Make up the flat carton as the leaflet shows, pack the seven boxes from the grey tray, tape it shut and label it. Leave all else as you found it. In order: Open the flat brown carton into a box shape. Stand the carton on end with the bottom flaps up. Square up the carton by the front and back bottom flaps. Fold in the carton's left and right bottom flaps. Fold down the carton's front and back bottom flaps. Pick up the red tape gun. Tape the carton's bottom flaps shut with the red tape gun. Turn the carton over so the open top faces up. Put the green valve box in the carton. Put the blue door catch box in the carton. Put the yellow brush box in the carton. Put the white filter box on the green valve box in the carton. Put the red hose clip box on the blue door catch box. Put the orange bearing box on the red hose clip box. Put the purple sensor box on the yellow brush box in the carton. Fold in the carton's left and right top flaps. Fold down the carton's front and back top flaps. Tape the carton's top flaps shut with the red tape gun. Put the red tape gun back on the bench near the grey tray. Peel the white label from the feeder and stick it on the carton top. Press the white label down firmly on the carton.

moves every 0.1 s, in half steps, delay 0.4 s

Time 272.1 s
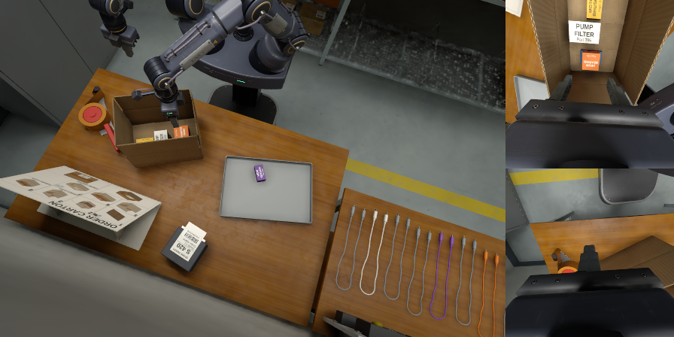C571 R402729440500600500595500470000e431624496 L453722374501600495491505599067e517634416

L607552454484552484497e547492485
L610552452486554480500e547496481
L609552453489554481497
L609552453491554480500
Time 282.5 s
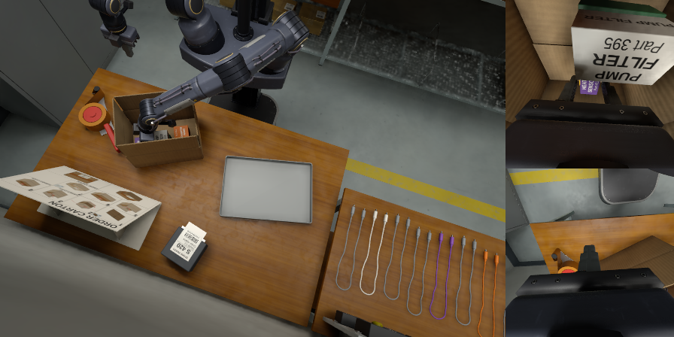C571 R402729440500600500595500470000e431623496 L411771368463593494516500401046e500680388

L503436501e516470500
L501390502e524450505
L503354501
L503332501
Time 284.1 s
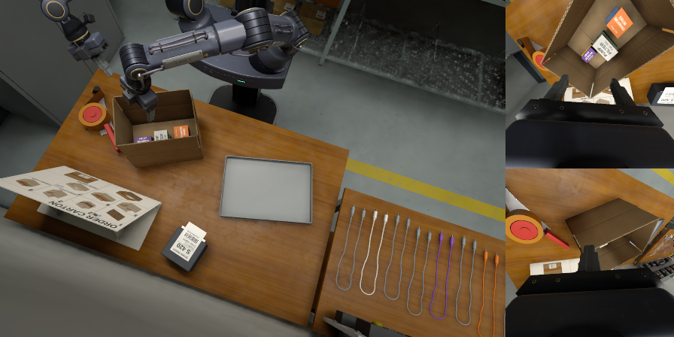C571 R393716401544583465590458513000e415629472 L432710370479598498578515440094e519646398

R487562420496498497500 L557566507511442482500
R513564445 L534580504507444484500
R534556471 L518580504504450486500
R530530492 L506548503502472492500
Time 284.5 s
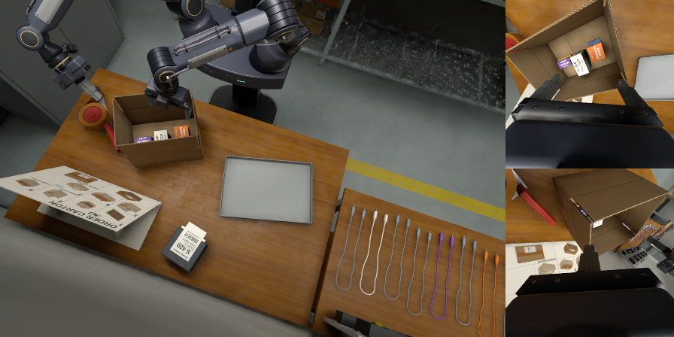C571 R388720382557571459582450528000e404640458 L451714372489599500597511476110e528639400

R513508502 L504514503
R504498503
L503498501501500502500
hold
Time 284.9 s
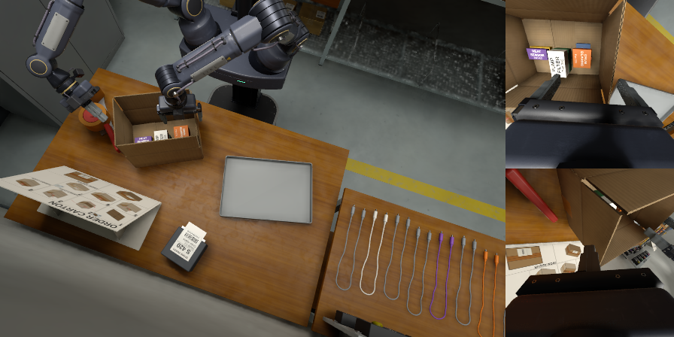C571 R391733371558570459581450529000e399650448 L457731373499600503599500515110e525641400

R505498502 L500498500
R518496504 L491496500
R531496506 L477496499
R543502508 L463500496
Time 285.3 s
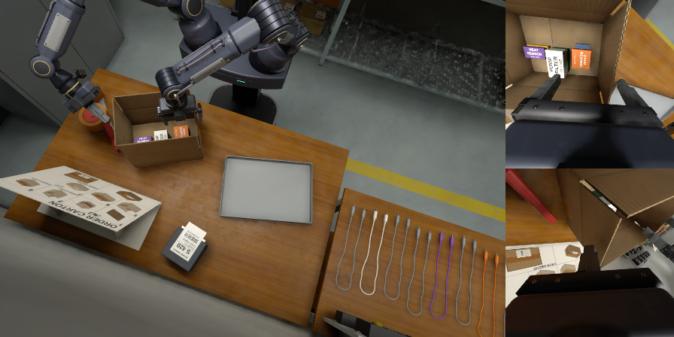C571 R391733371558571459582450529000e399649448 L457731373499600504599500517110e524642400

R549510509 L453506494
R552524510 L449514492498498501500
R554538511 L448522493
R549550509 L450530493
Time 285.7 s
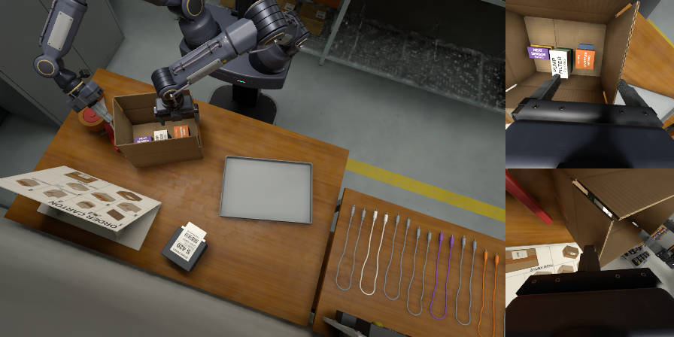C571 R395733372558571459582450529000e400648448 L453731372499600504599500517110e522643399

R538554506 L457536497
R528554505e494520478 L462544498
R516544505 L469550497
R509532504 L478552498
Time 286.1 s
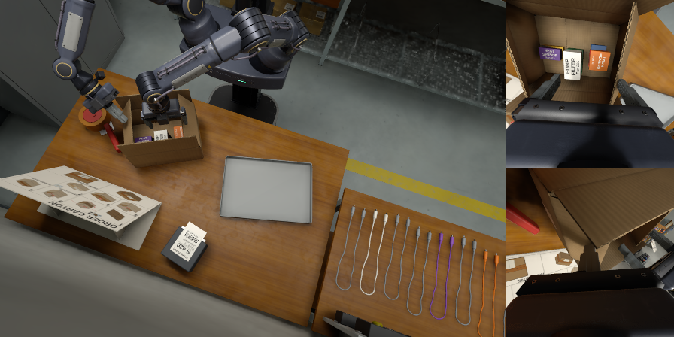C571 R406738374558570459582450529000e402645450 L443735370500600503598499518110e512650398

R506524503 L487552501
R504514503 L496544500
L500534500501500502500
L503518501
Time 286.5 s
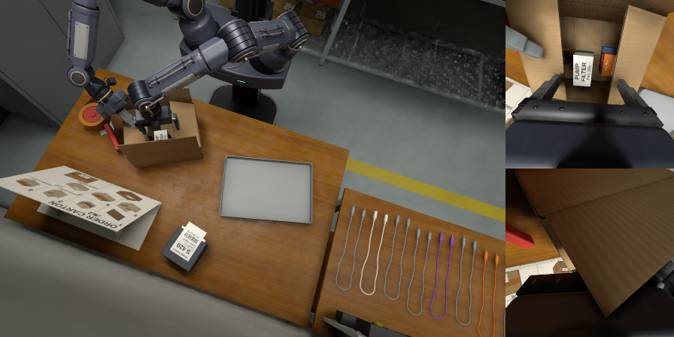C571 R411748375558570459581450529000e401649446 L434745369500600503598500517110e502660397

L503510501
hold
hold
R488460507
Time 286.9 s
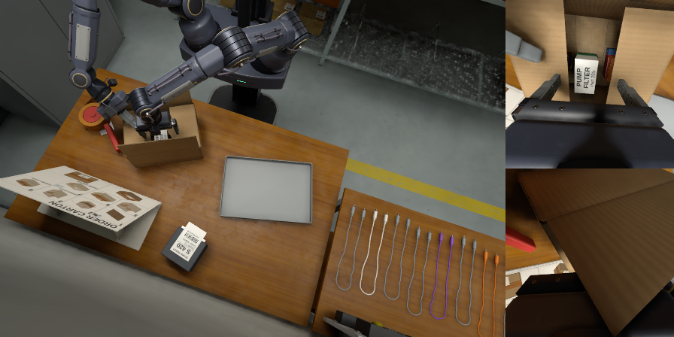C571 R411749375557572460582450528000e401649446 L433752369500600503598500517110e500664396

R474414515496502497500
R465390520496504497500
R470392524502508495540
R482402542510522485540
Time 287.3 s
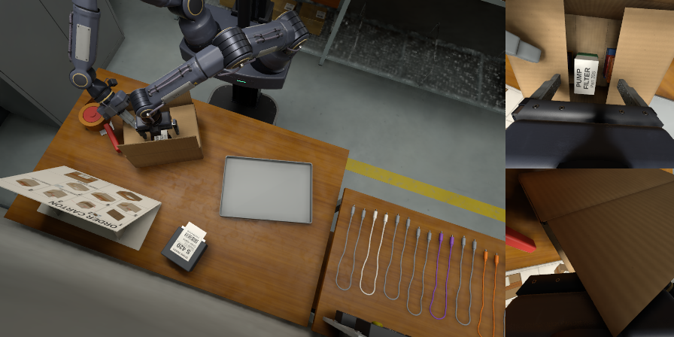C571 R410747376557572461582450528000e402648447 L433753369499600504598500517110e500664396

R501422564518536479540
R525464582520542475540
R545498592522544474540
R553516594523546471540
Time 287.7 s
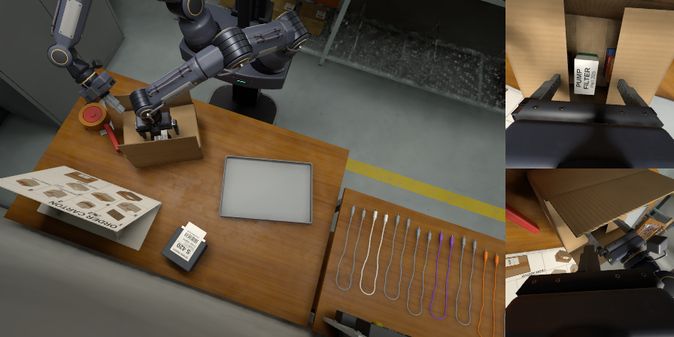C571 R404726380557570458582447523000e405640455 L433752369499600504598500517110e501664396

R554520591525546470540
R555524593525546470540
R556528588524544473540
R562542569524544473527
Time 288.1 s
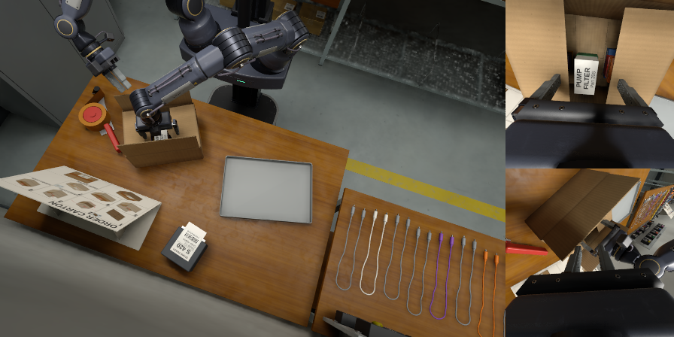C571 R411721400555566449569430484045e415629475 L433752369499600503598500517110e501664396

R571560540524544473500
R569572500524542473500
R564576471522540474500
R543544453513524486500
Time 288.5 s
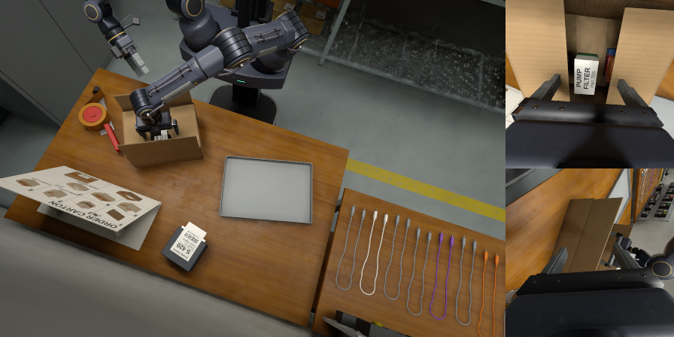C571 R421727417551565443545424454095e422626484 L433752369499600503598500517110e500664396

R522510449505508497500
R514502447
R511510446
R509522447
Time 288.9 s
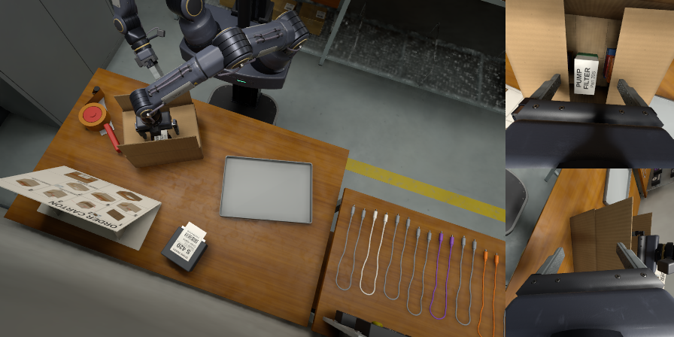C571 R435742416546565439513428432101e416628477 L433752369499600504598500517110e500664396

R509534447500500500500
R509542454e475536431
R507548464
R506548474
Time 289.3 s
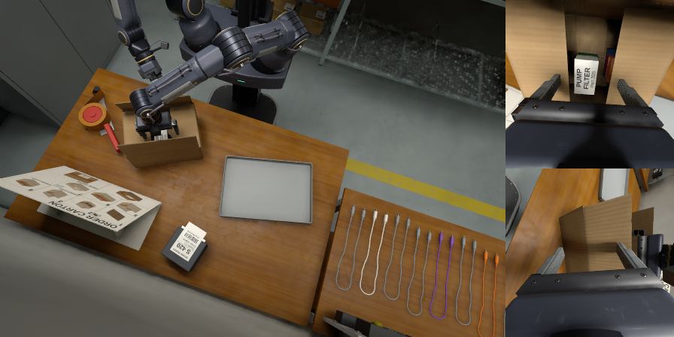C571 R437743404545565439511428432101e412631469 L433752369499600503598500517110e500664396

R504550479 L503496501498502501500
R502546487 L503464496495514503500
R502536495 L502432492491528508460e529464502
R501522497 L501426490485542513460
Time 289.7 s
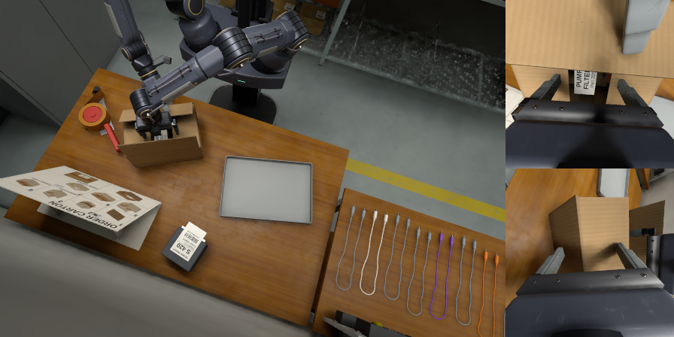C571 R439751395545564438511427433101e407638456 L433752369499600503598500517110e500664396

L500434491479554516460
L501440493477558515500
L504440491478558514500
L510442490479558516465
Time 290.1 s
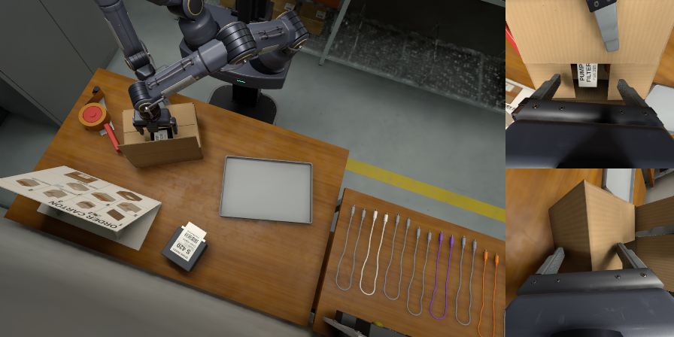C571 R439759393545564438511427433102e403646447 L433741367494600497600506498110e506657397

L518446487478558517500
L530456488477556515500
L540464485477558515500
L547474485479558516500
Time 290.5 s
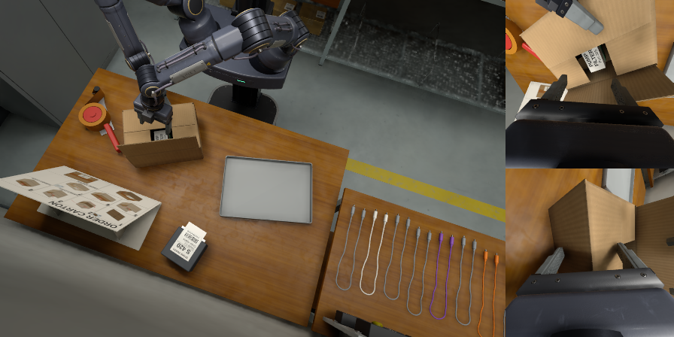C571 R439760393545564438511427433102e402647447 L433730365480597487590513459077e514650398

L552482487479558516500e597502473
L560490485478558517500e604512469
L563502485478556514500
L555534487485542511500
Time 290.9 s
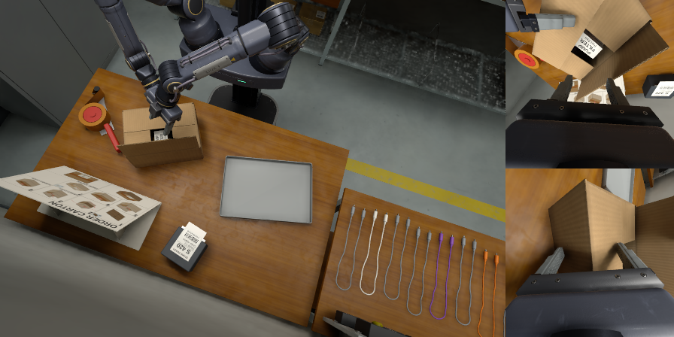C571 R439760393545564438511427433102e402647447 L440721362462591483562512423064e530643396

L543560494491526508500
L522546515
L502514540
L493508552
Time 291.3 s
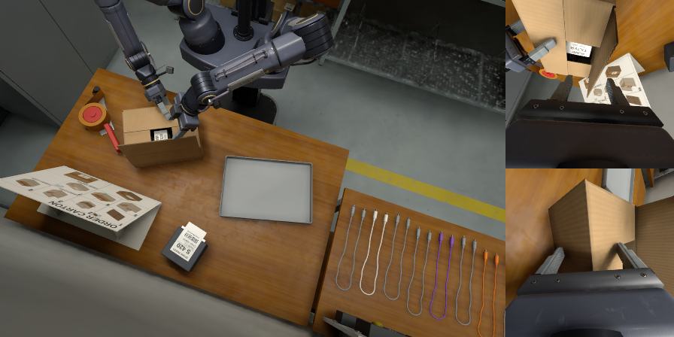C571 R439760393545564438511427433102e402647447 L454723359445583489522502402064e555646389

L493520552
L493534552
L494544551
L495552544
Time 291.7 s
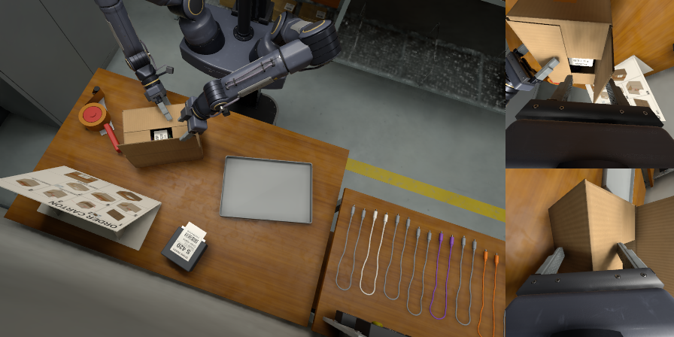C571 R439760393545564438511427433102e402647447 L456729363443581490517500401064e557647388

R501508502504500503508 L496558534
L499558526
L500554521
L501544513
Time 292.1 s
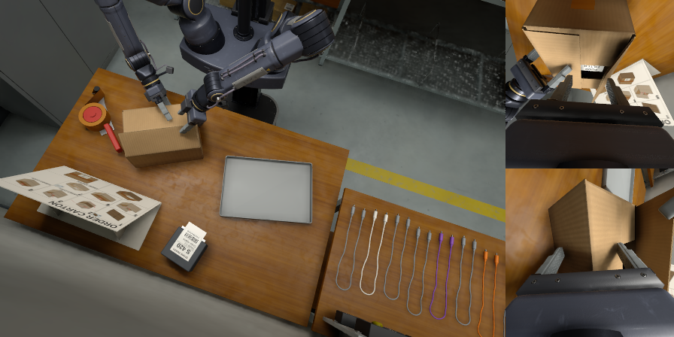C571 R439760393545564438511427433102e402647447 L454737374442581489517499401064e550642392

R502504499 L501536506
L504522503
hold
hold
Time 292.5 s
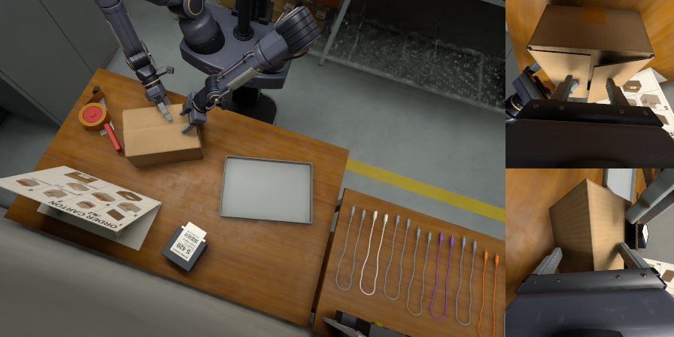C571 R439760393545564438511427433110e402647447 L453747378443581490517499401064e541643393

hold
R494488515
R484470529
R473446545
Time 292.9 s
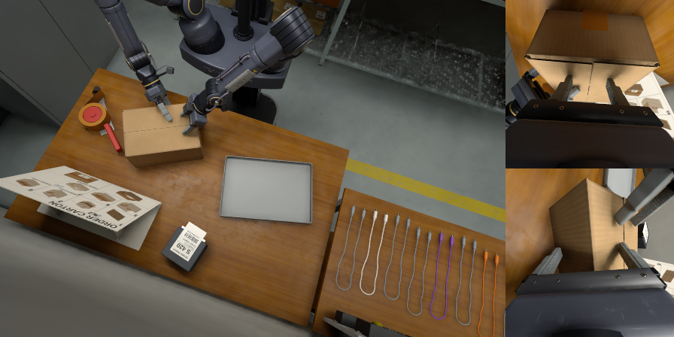C571 R439760393545564438511427432110e402647447 L453749378442581490517499401064e539643393

R462426551503502496500 L503506501501500497500
R454416528511516487500
R449416494521532477460
R428434469525538475460
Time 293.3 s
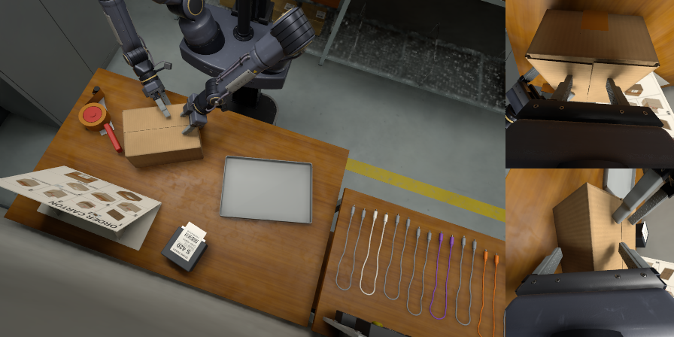C571 R437756397544565439511428432110e403643451 L453749378442581490517500401064e539643393

R402464456524538473460e511496487
R388488453525542470460
R385498450528546468468
R386502452529546470500
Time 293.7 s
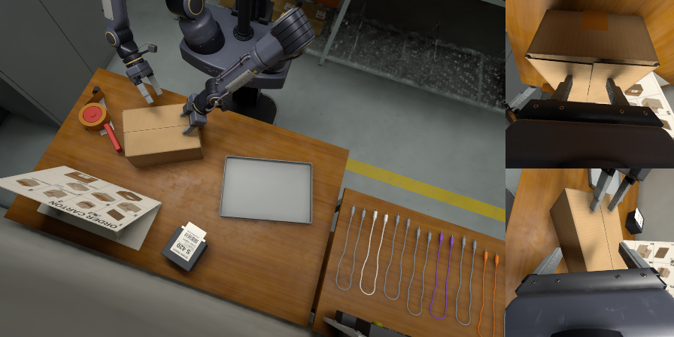C571 R426738400542567438492435424110e413631468 L453749378443581490517500401064e539643392

R386504452527546471500
R394526454526546469500
R409556461526544469500
R435590474526544472500
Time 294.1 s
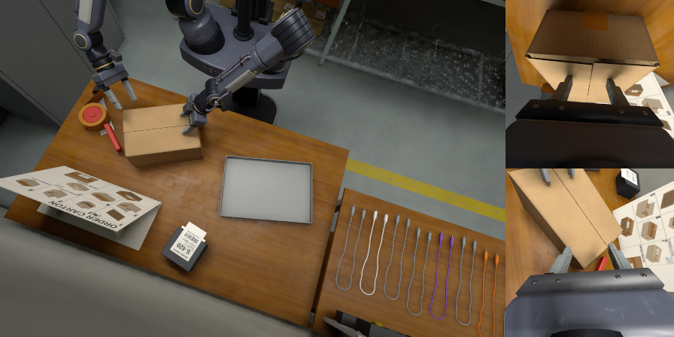C571 R401736389538570440456457421070e413632462 L453749378443581490517500401064e540644392

R469608490523542476500
R489580497515530482500
R500530500
hold
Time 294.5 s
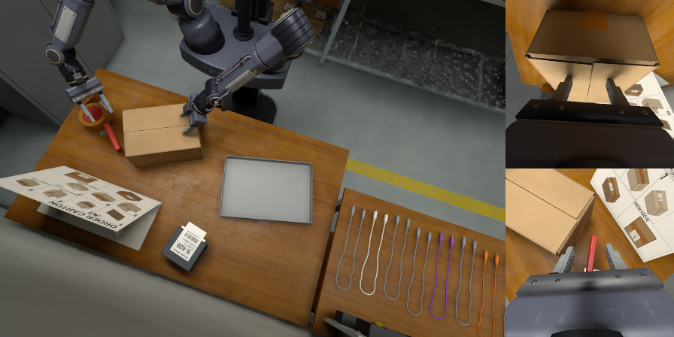C571 R378748379535575444422489438060e404648443 L453749378443582490517500401064e540643392

hold
hold
hold
R507532492
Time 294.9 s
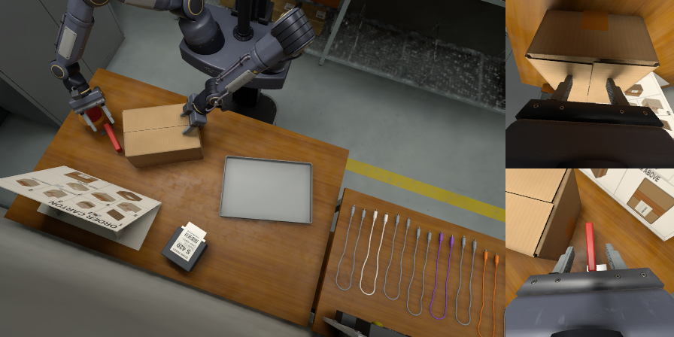C571 R377758379534576445415500448060e401654439 L453749378443581490517500401064e540643393

R511564482500502500500
R513572481
R512560484e491546471
R509548488
R507536492
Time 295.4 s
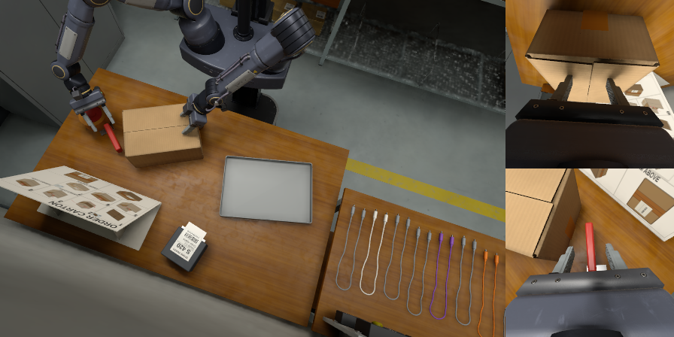C571 R377761378533576445415500448060e400656438 L453749378443581490517500401064e539643392

R503518498
R503504501500500500460
R503498501500500500460
R503498501501500502460
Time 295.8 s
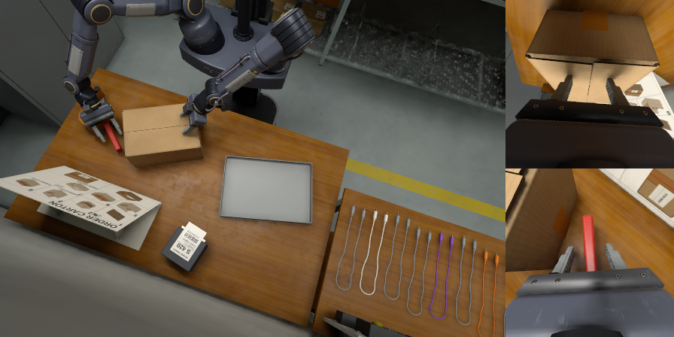C571 R379775374533576445414500449060e398666432 L453749378443581490517500401064e540643393

hold
R501498502500500500500
R501498502500500500460
R501498502500500500467
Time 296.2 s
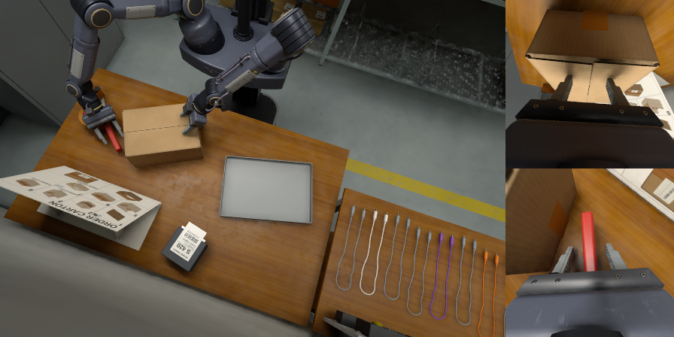C571 R380778374533576445414500449060e397668431 L453749378443581490517500401064e539643393

hold
R502494499
R502474499
R500446500
